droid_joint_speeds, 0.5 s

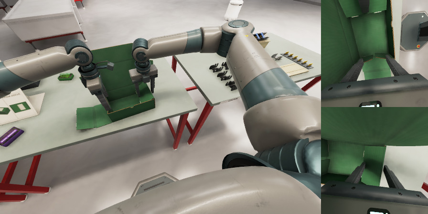R joints 94 28 -99 103 86 -80 71, 610 -95 68, 10 1 -99, 8 -100 0, 71. L joints 88 31 -86 104 88 -93 -13, 589 118 91, 0 0 -100, -100 -7 0, 86. Torso joints 654. Base. Camera 125 -24 552, 58 -19 -79, -32 -95 0

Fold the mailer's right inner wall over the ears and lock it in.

[-0.03, 0.06, -0.01, 0.02, -0.03, 0.02, -0.03, 0.72, 0.00, 0.00, 0.00, 0.00, 0.00, 0.00, 0.00, 0.32, 0.000, 0.000, 0.000, 0.000]
